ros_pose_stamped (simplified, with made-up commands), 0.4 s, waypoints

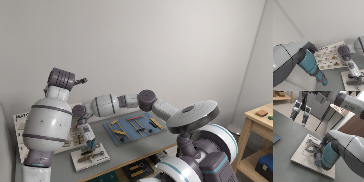R 698 221 57, 0 -3 -100, -96 29 -1, 8, tips 24 37 133, 26 76 135, 9 55 79. L 659 397 449, 24 -8 -97, -97 -4 -24, 119, tips 22 14 152, 30 -130 154, 6 -130 154. Base. Camera -164 690 884, 64 -65 -40, -70 -71 3
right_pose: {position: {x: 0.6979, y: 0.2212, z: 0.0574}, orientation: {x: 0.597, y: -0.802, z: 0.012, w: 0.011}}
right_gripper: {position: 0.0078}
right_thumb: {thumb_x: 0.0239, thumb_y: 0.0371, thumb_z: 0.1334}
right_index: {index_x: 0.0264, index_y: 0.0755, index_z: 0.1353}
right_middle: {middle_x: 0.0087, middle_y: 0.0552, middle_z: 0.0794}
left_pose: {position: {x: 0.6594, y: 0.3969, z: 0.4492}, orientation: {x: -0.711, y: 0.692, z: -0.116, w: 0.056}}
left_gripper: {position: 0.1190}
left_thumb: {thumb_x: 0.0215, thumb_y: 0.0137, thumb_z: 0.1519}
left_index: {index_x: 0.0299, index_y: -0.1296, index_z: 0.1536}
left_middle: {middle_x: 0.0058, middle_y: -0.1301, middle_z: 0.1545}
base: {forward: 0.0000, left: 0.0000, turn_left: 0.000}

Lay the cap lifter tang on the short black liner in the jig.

right_pose: {position: {x: 0.6989, y: 0.2207, z: 0.0514}, orientation: {x: 0.597, y: -0.802, z: 0.012, w: 0.010}}
right_gripper: {position: 0.0000}
right_thumb: {thumb_x: 0.0252, thumb_y: 0.0503, thumb_z: 0.1274}
right_index: {index_x: 0.0284, index_y: 0.0624, index_z: 0.1287}
right_middle: {middle_x: 0.0087, middle_y: 0.0547, middle_z: 0.0796}
left_pose: {position: {x: 0.6592, y: 0.3970, z: 0.4492}, orientation: {x: -0.711, y: 0.692, z: -0.116, w: 0.056}}
base: {forward: -0.0001, left: -0.0001, turn_left: 0.000}
